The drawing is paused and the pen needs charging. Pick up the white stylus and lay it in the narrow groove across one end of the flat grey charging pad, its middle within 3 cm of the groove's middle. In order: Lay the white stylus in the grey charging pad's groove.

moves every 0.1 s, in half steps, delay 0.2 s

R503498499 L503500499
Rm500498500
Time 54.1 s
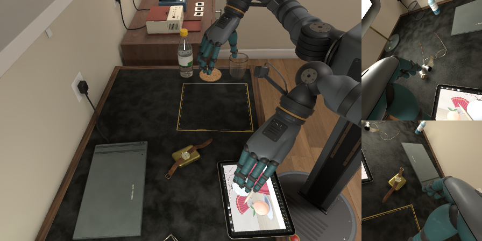C546 R525611421500600500423500436096t515488623i521606624m504606625r487607622l472604602e580592483 L536624335500600500577500564096t515512623i521394624m504394625r487393622l472396602e601579301

Ri498500500m500481499r500489501l500498501
Ri496500500m500456485r500458494l502476507
Ri495500500m502444462r502436467l506446496
Rm502457456r503448447l507438468
Ri498500500m502481468r502475456l504461454
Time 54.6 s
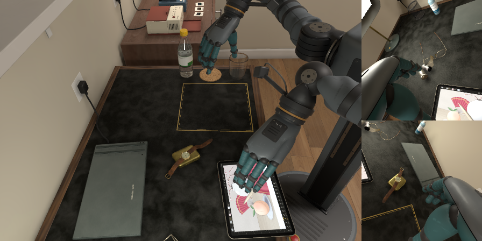C546 R525611421500600500423500436087t515488623i518605624m504574618r487579621l473591608e580592483 L536624335500600500577500564096t515512623i521394624m504394625r487393622l472396602e601579301

Rr501496478l502488462
Rm500499494
Ri499499500m500500495r500501495l501500494
R507504490498494499500t500506501i499494501
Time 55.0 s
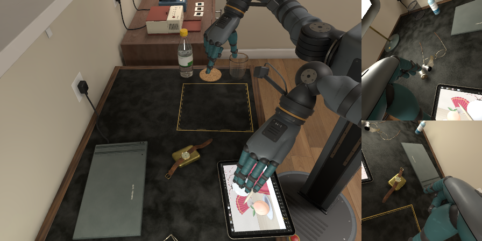C546 R525611421500600500423500436072t515488623i516605624m506544579r490539571l478539563e580592483 L536624335500600500577500564096t515512623i521394624m504394625r487393622l472396602e601579301

R515512474498486495500t500511501i500489501
R522520455499478493500t500512501i500486499
R527526440498470490500t500511499i500487493
R532534429498462486500t500510494i500487485
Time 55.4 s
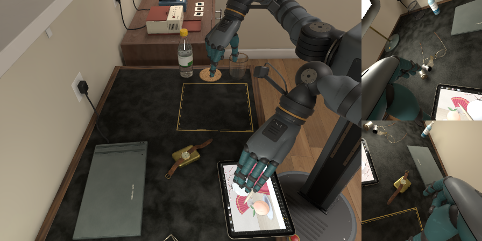C546 R528614415504600499430502429056t515498624i515594625m506544574r490540567l479539560e577592483 L536624335500600500577500564096t515512623i521394624m504394625r487393622l472396602e601579301

R537540420498458486500t500512486i501488484
R538546416500454487500t500511484i501489490
R539548419501452489500t501510488i502489496 L504498502
R538552423503450495500t501511494i501490500
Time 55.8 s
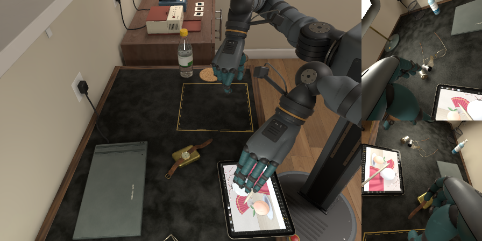C546 R534622400513599501452507413035t516511616i516578609m506544574r490540567l479539560e567592480 L536624335500600500577500564096t515512623i521394624m504394625r487393622l472396602e601579301

R537554424503450499500t501510498i501495500
R533556427501450503500t501511499i500495500
R531556435499450506500t500500499i501497498r500500499
R529556441497450512500t500506497i502489495m500500497r500500497l500501498
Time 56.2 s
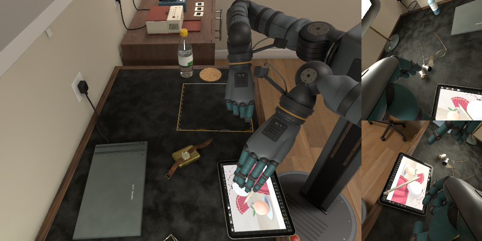C546 R542634383515598509489511401018t517523607i517568608m506544574r490540567l479539560e547594469 L536624335500600500577500564096t515512623i521394624m504394625r487393622l472396602e601579301

R528558447495452515500t500498500i500498500m501500500r500500499l500501500
R525558452491454518500t501502501m500500501l500500501
R523556458487454518500t501502501r500500501e477524456
R521556461484456519500t501506498i501495498m500500499l500500499
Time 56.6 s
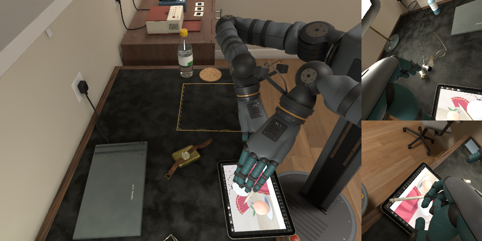C546 R547647370502599511526510404011t517527605i518562606m506543573r490540565l479540559e534601454 L536624335500600500577500564096t515512623i521394624m504394625r487393622l472396602e601579301

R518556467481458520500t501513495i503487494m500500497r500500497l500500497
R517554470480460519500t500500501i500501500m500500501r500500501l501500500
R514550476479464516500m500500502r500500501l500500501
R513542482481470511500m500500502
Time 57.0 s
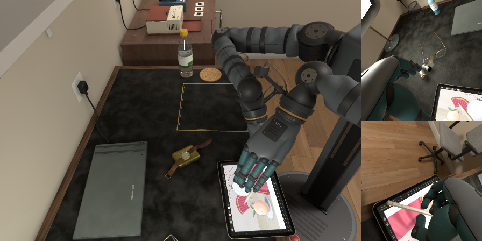C546 R550660361486599497556505417000t518535604i520556604m506543572r490540564l478539558e530607446 L536624335500600500577500564096t515512623i521394624m504394625r487393622l472396602e601579301

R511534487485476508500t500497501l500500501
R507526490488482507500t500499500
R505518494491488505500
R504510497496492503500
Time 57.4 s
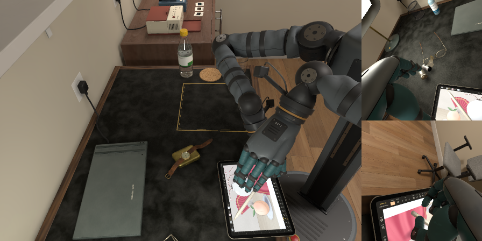C546 R552669357481596480572500431009t518530607i518564607m506543574r490540566l478539560e531612445 L536624335500600500577500564096t515512623i521394624m504394625r487393622l472396602e601579301

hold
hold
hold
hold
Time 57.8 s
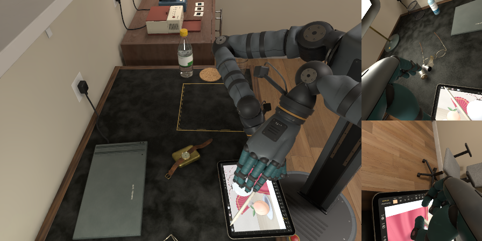C546 R552671356480595477576500435009t518530607i518564607m506543574r490540566l479539560e531613444 L536624335500600500577500564096t515512623i521394624m504394625r487393622l472396602e601579301

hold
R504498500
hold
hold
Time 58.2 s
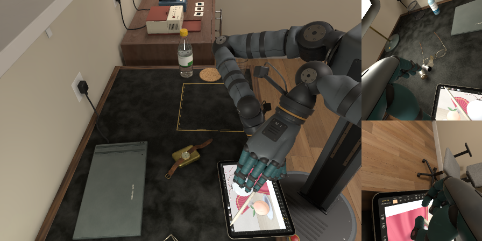C546 R552671356480595477576500435009t518530607i518564607m506543574r490540566l479539560e531613445 L536624335500600500577500564096t515512623i521394624m504394625r487393622l472396602e601579301

R502498496
R492494485504500497500
R477492469507500495500
R465490452508500493500
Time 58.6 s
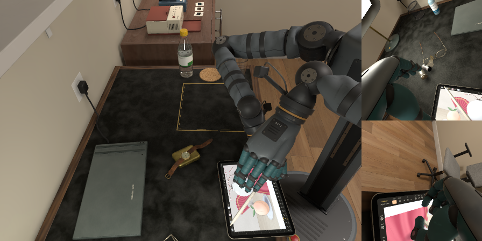C546 R552670356480595477576500435009t518530607i518564607m506543574r490540566l479539560e531613444 L536624335500600500577500564096t515512623i521394624m504394625r487393622l472396602e601579301

R460492445
R465498452496500503500
R476504466491500509500
R485506480488500510500
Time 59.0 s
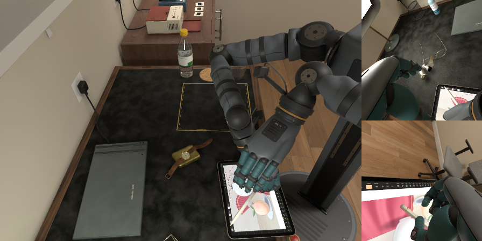C546 R544669345484597481576500435009t518530607i518564607m506543574r490540566l479539560e527615434 L536624335500600500577500564096t515512623i521394624m504394625r487393622l472396602e601579301

R494506488489500508500
hold
R503500499
hold
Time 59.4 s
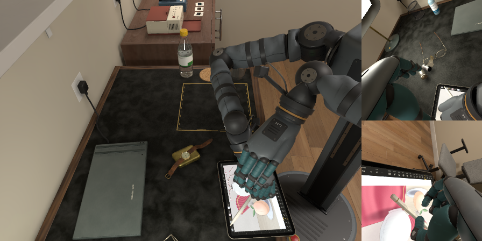C546 R541670341478594474576500435009t518530607i518564607m506543574r490540566l479539560e527617432 L536624335500600500577500564096t515512623i521394624m504394625r487393622l472396602e601579301

hold
R503502499
R502506501499500502500
R502510501
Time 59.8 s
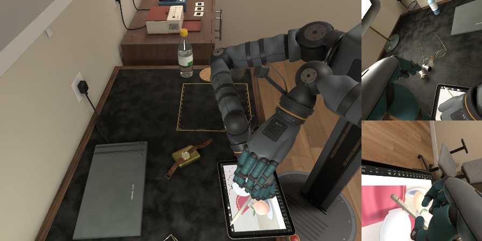C546 R541670341478594474576500435009t518530607i518564607m506543574r490540566l479539560e527617432 L536624335500600500577500564096t515512623i521394624m504394625r487393622l472396602e601579301

R502510501
R502508501
R502508501
R503510499
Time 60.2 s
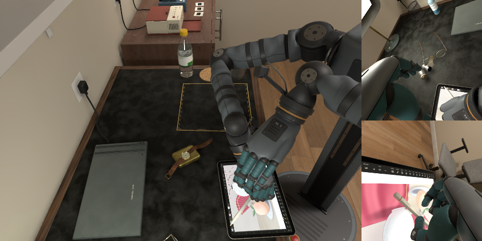C546 R540672341478594474576500435009t518530607i518564607m506543574r490540566l479539560e528618432 L536624335500600500577500564096t515512623i521394624m504394625r487393622l472396602e601579301

R503510499
R503508499
R502506501
R502504501
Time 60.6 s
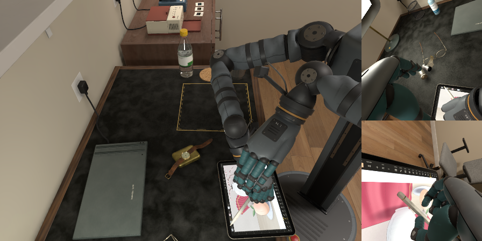C546 R540674341478594474576500435009t518530607i518564607m506543574r490540566l479539560e528619432 L536624335500600500577500564096t515512623i521394624m504394625r487393622l472396602e601579301

R502504501e497494496
R503504499e498496495
R503504499
R504506500
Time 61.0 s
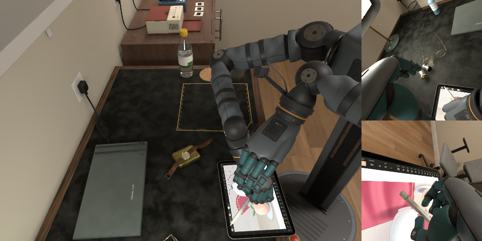C546 R540676341477594474576500435009t518530607i518564607m506543574r490540566l479539560e528618432 L536624335500600500577500564096t515512623i521394624m504394625r487393622l472396602e601579301

R504508502
R504498502i500501501
hold
Ri499501501
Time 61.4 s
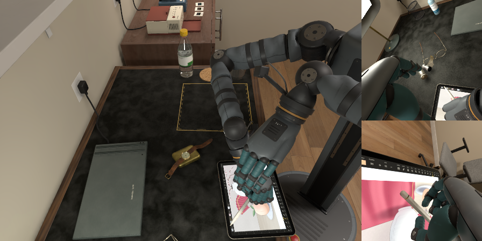C546 R540676341477594474576500435009t517530606i518564607m506543574r490540566l479539560e528618431 L536624335500600500577500564096t515512623i521394624m504394625r487393622l472396602e601579301

R503500499
hold
hold
hold
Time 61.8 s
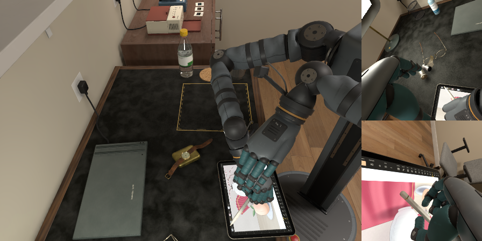C546 R540676341478594474576500435009t518529606i518564607m506543574r490540566l479539560e528618431 L536624335500600500577500564096t515512623i521394624m504394625r487393622l472396602e601579301

R502502501t500503500i500498501
Rt500505500i501495501
hold
R502502501t500503500i501495500
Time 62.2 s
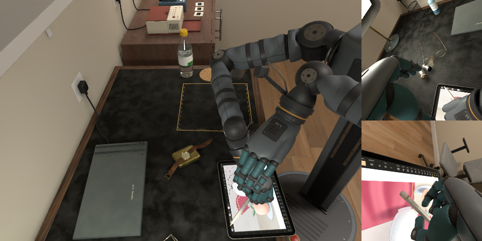C546 R540676341478594474576500435008t518531606i518564608m506543574r490540566l479539560e528618431 L536624335500600500577500564096t515512623i521394624m504394625r487393622l472396602e601579301

Ri500495500
Rt500501500i500495500
Rt500502500i500495500
Rt500503500i500500501
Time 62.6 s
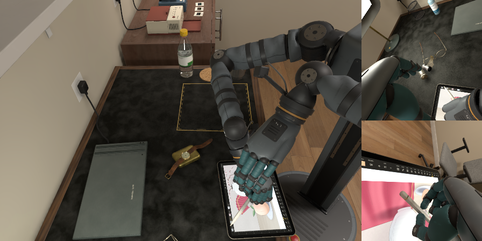C546 R540676341478594474576500435001t518535607i519558608m506543574r490540566l479539560e528618431 L536624335500600500577500564096t515512623i521394624m504394625r487393622l472396602e601579301

Rt500500499i500499499m500500499l500500499
Rt500501498i500498498m500500497r500500497l500500497
Rt500501498i500496498
Ri500497499m500500497r500500497
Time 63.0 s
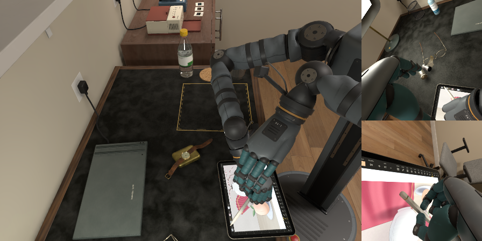C546 R540676341478594474576500435000t517535606i519556608m506543574r490540566l478539559e528618431 L536624335500600500577500564096t515512623i521394624m504394625r487393622l472396602e601579301

Rm500500497r500500497l501501498
Rm500500497l501501498
Rm500500497r500501498
R502500501r500501498l500500499
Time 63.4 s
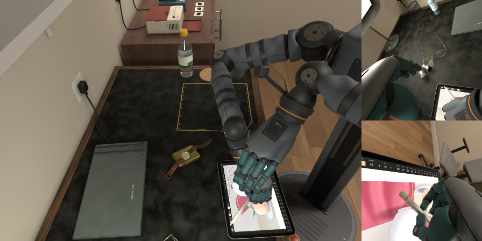C546 R540676341478594474576500435000t517535606i519556607m506543570r490540562l479540556e528618431 L536624335500600500577500564096t515512623i521394624m504394625r487393622l472396602e601579301

R501492503
R498482504
R490470506
R480464510499502502500
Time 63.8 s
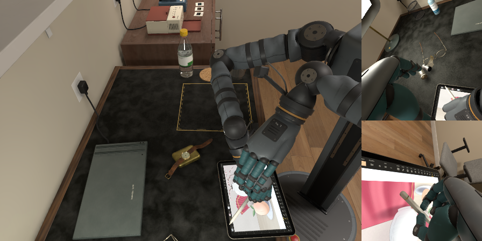C546 R540675341478594474576500435000t517535606i519556607m507543568r490541560l479540555e528618432 L536624335500600500577500564096t515512623i521394624m504394625r487393622l472396602e601579301

R463460517499508502500
R449462527501514503500r500500501
R432466534500518504500
R422472542500520504500
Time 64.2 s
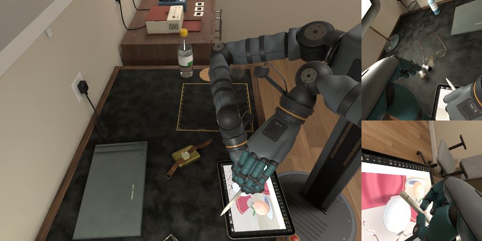C546 R533667345476594475573500432000t517535606i519556607m507543568r490541560l478540555e528615435 L536624335500600500577500564096t515512623i521394624m504394625r487393622l472396602e601579301

R414476545500522504500
R411480546500522504500
R411484546500522504500
R409488545500522504500
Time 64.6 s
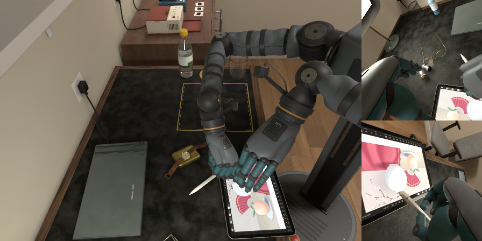C546 R512661355468593479560502420000t517535606i519556607m507543568r490541561l478540555e530609445 L536624335500600500577500564096t515512623i521394624m504394625r487393622l472396602e601579301

R408492547500522504500
R410494548500524504500e500488504
R410496548501524507500
R408498547501522507500
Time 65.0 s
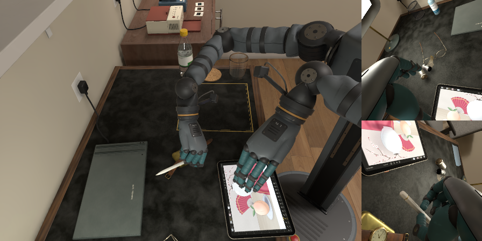C546 R493659365464592484547503412000t517535606i519556607m507543568r490541561l478540555e531608448 L536624335500600500577500564096t515512623i521394624m504394625r487393622l472396602e601579301

R411502546499522506500
R411504546501522507500
R410508548501524507500
R412510544501524507500
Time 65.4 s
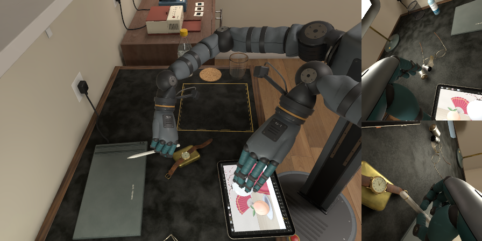C546 R472659376458590491530505405000t517535606i519556607m507543568r490541561l478540555e531607447 L536624335500600500577500564096t515512623i521394624m504394625r487393622l472396602e601579301

R420514541501522507500
R430514535501518507500
R444516528501516507500t501502500
R458516522502514505500r500500499
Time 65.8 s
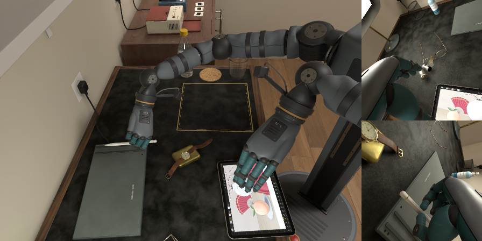C546 R453662386453588499513506401000t517535606i519556607m507543568r490541561l478540555e528609440 L536624335500600500577500564096t515512623i521394624m504394625r487393622l472396602e601579301

R471514515502510505500i501497499
R485510508500506504500
R496504505501504503500
hold
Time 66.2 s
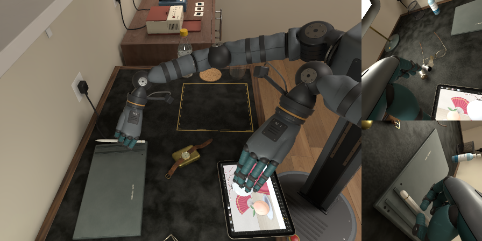C546 R443666391451587504504507400000t518535607i519555608m507543568r490541560l479540555e526611430 L536624335500600500577500564096t515512623i521394624m504394625r487393622l472396602e601579301

hold
hold
hold
hold
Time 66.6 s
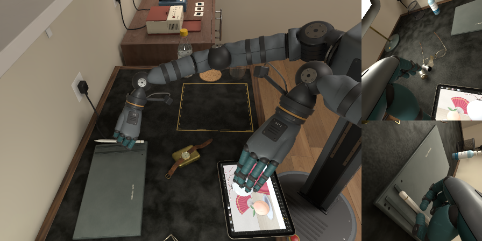C546 R442667391451587505503507400000t518535607i519555608m507543568r490541560l479540555e525612429 L536624335500600500577500564096t515512623i521394624m504394625r487393622l472396602e601579301

R509496500
hold
hold
hold
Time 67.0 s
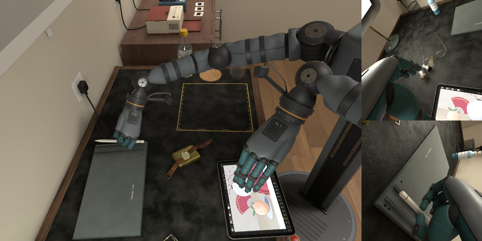C546 R443667391450587505503507400000t518535607i519555608m507543568r490541560l479540555e526612430 L536624335500600500577500564096t515512623i521394624m504394625r487393622l472396602e601579301

hold
R505502498
R505506498
R506506496
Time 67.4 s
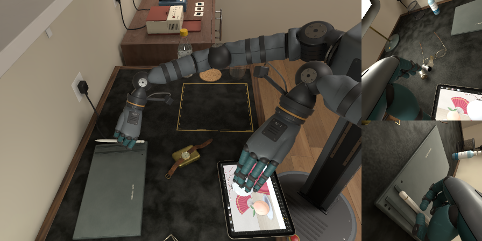C546 R443667391450587505503508400000t518535607i519555608m507543567r490541560l479540555e526612430 L536624335500600500577500564096t515512623i521394624m504394625r487393622l472396602e601579301

R505506498
R507506499500498500500
R508506497
R505508498
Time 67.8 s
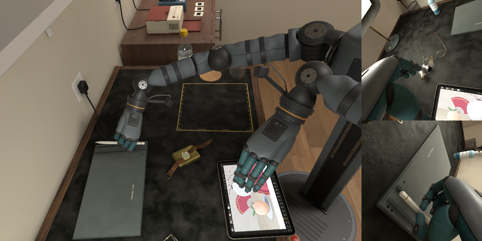C546 R443669391450587505503507400000t518535607i519555608m506543568r490541560l479540555e526612429 L536624335500600500577500564096t515512623i521394624m504394625r487393622l472396602e601579301

R504506500
R507506499
R507506499
R506506501
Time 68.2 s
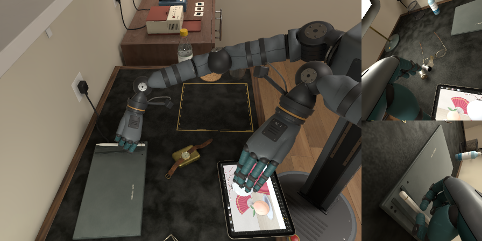C546 R443671390451587505504507400000t518535607i519555608m507543568r490541560l479540555e526614427 L536624335500600500577500564096t515512623i521394624m504394625r487393622l472396602e601579301

R506506501
R506506501
R507504499
R507502499
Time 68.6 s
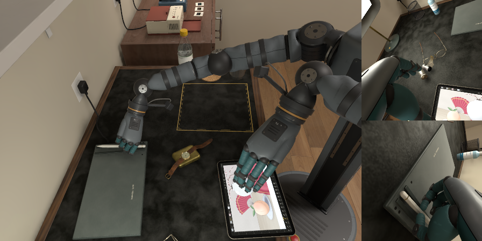C546 R443673391451587504504507400000t518535607i519555608m507543568r490541560l479540555e526614426 L536624335500600500577500564096t515512623i521394624m504394625r487393622l472396602e601579301

R507504499
R506506501500500500500
R506498501
hold
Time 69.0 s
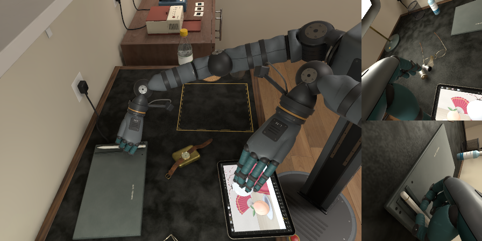C546 R443673390450587504504507400000t518534607i519554607m507543567r490541560l479540555e525614425 L536624335500600500577500564096t515512623i521394624m504394625r487393622l472396602e601579301

R506498501
hold
hold
hold
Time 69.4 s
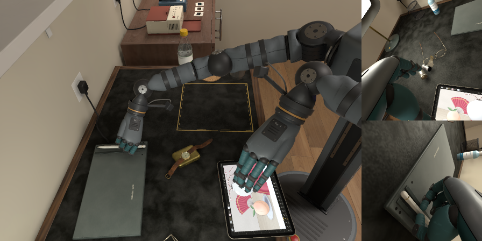C546 R443673390451587504504507400000t518534607i519555607m507543567r490541560l479540555e525614425 L536624335500600500577500564096t515512623i521394624m504394625r487393622l472396602e601579301

Rt500502499i500499500
Rt500501500
Rt500499500i500501500
Rt500498500i500502500
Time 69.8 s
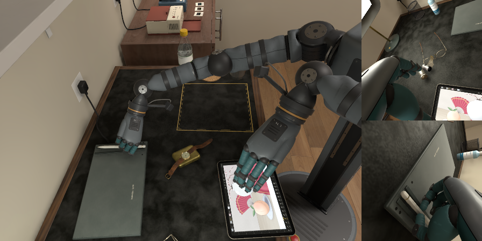C546 R443673390451587504504507400000t518534607i519555607m507543567r490541560l479540555e525614425 L536624335500600500577500564096t515512623i521394624m504394625r487393622l472396602e601579301

Rt500497500i500503500
Rt500497500i500504500
Rt500496500i499505501
Rt500498500i499505501
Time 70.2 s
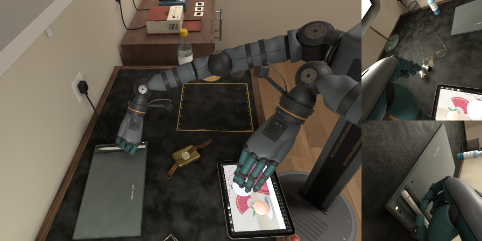C546 R443673391451587504504507400003t518532607i519556607m506543568r490541560l479540555e525614425 L536624335500600500577500564096t515512623i521394624m504394625r487393622l472396602e601579301

Ri499505501
hold
R507496499
R507486499
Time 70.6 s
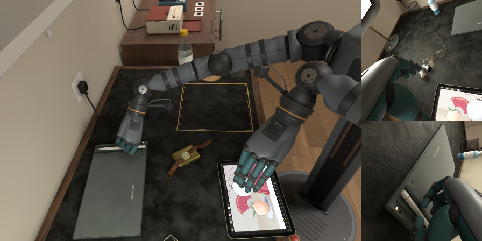C546 R443673391451587504504507400008t518530607i519561607m506543568r490541560l479540555e525614425 L536624335500600500577500564096t515512623i521394624m504394625r487393622l472396602e601579301

R506474501i500499500
R508460502t500501500i500501500m500500503r500500502l500500502
R511446501t499497500i499504500m500500505
R519432502t499495500i499507500m500500505l500500503
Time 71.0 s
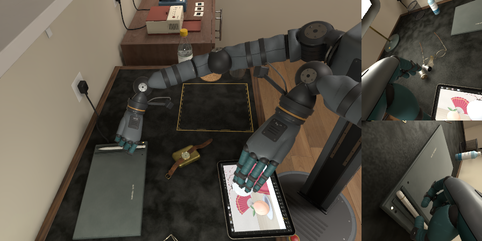C546 R443670390451587504504507400008t518530607i518562607m506543568r490541560l478540555e526614427 L536624335500600500577500564096t515512623i521394624m504394625r487393622l472396602e601579301

R527424504m500500504r500500502
R537432507l500500502
R539446506r500500502
R533462505r500500502
